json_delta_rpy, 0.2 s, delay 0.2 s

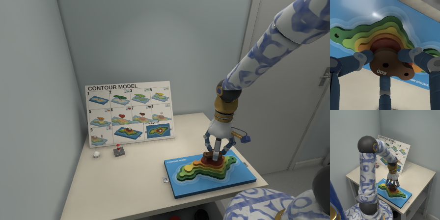R 376 72 99, 0 0 -100, 11 99 0, 41, tips 0 -27 146, 25 14 146, -24 14 146. Base. Camera -49 376 529, 86 -21 -46, -23 -97 1

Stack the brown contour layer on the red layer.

{"arm": {"position": {"x": -0.1, "y": 0.1, "z": -4.3}, "grip": 0.18}}
